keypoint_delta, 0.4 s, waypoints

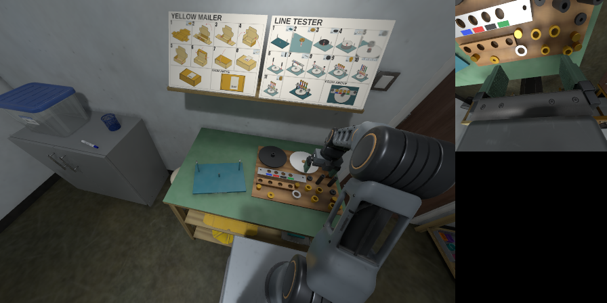R 401 581 411, 0 100 0, 98 0 -22, 94. Base. Camera 774, 0 74 67, 100 0 0

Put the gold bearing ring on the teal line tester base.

R406577484538500491460500508 B500500500
